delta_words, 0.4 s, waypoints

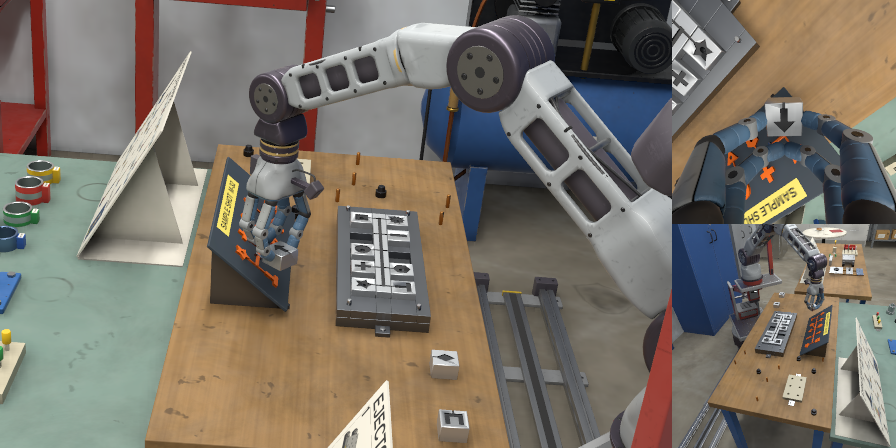R -30 850 1559, 0 100 -2, -66 -2 -75, 34, tips 19 -24 147, 18 26 146, -18 6 141, -18 -6 141. Base. Camera 967, 4 46 89, 100 -8 0

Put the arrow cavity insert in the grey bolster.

R right 80 down 11 away 123 tipnear 2 ccw 25 tipright 1 close 15t500519492i500473490m500493497r500507497 B500500500
